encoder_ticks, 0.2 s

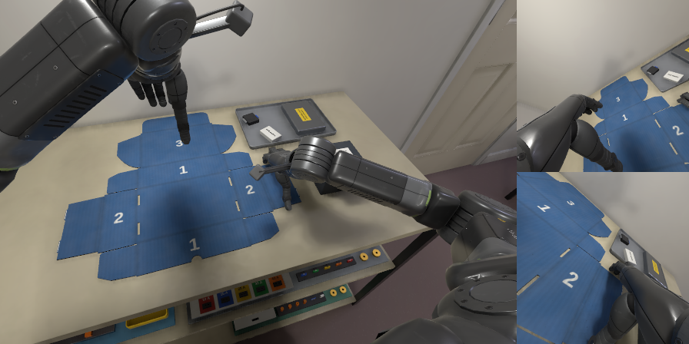R joints 33 57 -38 121 31 -78 56, 463 -287 -3, 0 0 -100, 99 -15 0, 96, tips 15 -35 107, 21 129 108, 4 130 109, -13 130 105, -30 122 87. L joints 92 -1 -61 90 45 -112 70, 498 -79 254, 0 0 -100, -100 0 0, 96, tips 15 12 123, 21 -106 124, 4 -106 125, -13 -107 122, -28 -104 102. Torso joints 238. Base. Head -26 44. Camera 112 -39 524, 59 -32 -75, -44 -90 4
2419,2691,1616,3420,2402,1156,2682,96,15,-35,107,21,129,108,4,130,109,-13,130,105,-30,122,87,3093,2041,1355,3066,2566,776,2848,96,15,12,123,21,-106,124,4,-106,125,-13,-107,122,-28,-104,102,238,0,0,2048,1752,2543

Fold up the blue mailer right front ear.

2420,2690,1615,3422,2402,1153,2683,96,15,-31,111,21,123,113,4,124,114,-13,125,109,-29,119,91,3093,2040,1355,3066,2566,776,2847,96,15,12,123,21,-106,124,4,-106,125,-13,-107,122,-28,-104,102,238,0,0,2048,1752,2543
